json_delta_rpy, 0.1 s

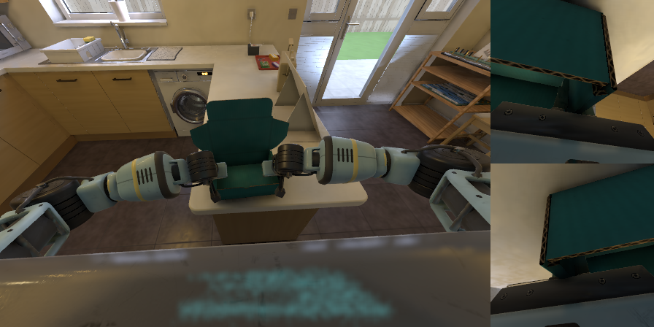R 481 -134 19, 47 3 -88, -6 100 1, 9. L 479 94 27, 53 2 -85, -5 100 -1, 13. Base. Head -3 49. Camera 92 -4 526, 66 -4 -75, -6 -100 0

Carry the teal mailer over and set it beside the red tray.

{"right": {"grip": 0.00}, "left": {"position": {"x": -0.1, "y": 0.0, "z": 0.4}, "rotation": {"roll": -0.2, "pitch": -0.1, "yaw": 0.0}, "grip": 0.07}}
